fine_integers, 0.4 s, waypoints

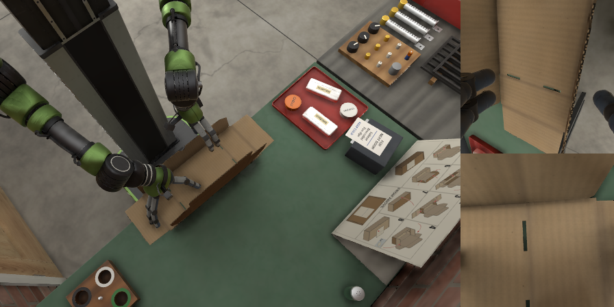R 390 -115 12, 47 -3 -88, -2 -100 2, 126, tips 0 -84 140, 12 80 143, -12 87 139. L 319 78 83, 49 -2 -87, -87 6 -49, 92, tips 0 62 143, 12 -47 147, -12 -47 147. Base. Camera 702 -137 989, -30 24 -92, 69 72 -4
38953,-11485,1209,30214,-143,7591,12610,0,-8384,14024,1151,7970,14267,-1151,8659,13934,31888,7785,8335,-18667,19967,-5073,9223,0,6240,14320,1152,-4672,14679,-1151,-4712,14676,0,0,0

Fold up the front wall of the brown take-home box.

38740,-11519,612,30237,-60,7544,12610,0,-8175,14131,1151,8143,14175,-1152,8174,14177,27549,11929,10335,-12201,24561,-3385,8060,0,4999,14548,1152,-4764,14672,-1151,-4779,14663,-53,-30,-4
